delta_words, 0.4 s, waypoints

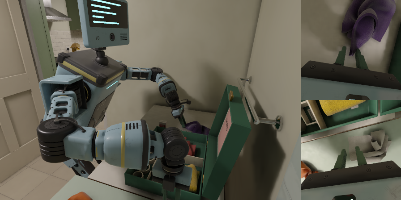R 64 492 403, 1 100 1, 93 0 -36, 28. L 221 564 1010, 40 90 -15, -34 0 -94, 28. Base. Camera 1389, 0 36 93, 100 0 0

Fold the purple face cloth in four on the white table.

R right 0 L right 1 down 3 tipaway 0 B500500500
